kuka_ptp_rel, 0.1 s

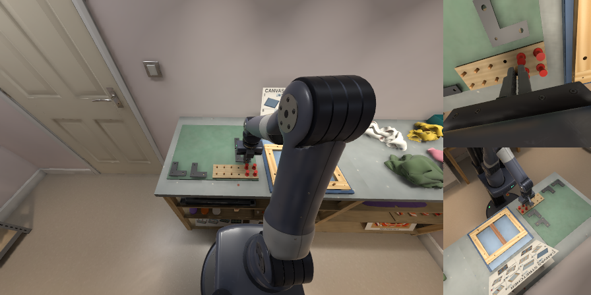R joints -6 28 101 1 51 5, 446 44 91, 0 1 -100, 1 -100 -1, 7. Torso joints 519. Base. Camera 18 156 682, 65 1 -76, 2 -100 0

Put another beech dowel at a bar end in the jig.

PTP_REL {A1 3.45, A2 -0.59, A3 0.11, A4 0.01, A5 0.49, A6 -3.46}
GRIP(0.0)
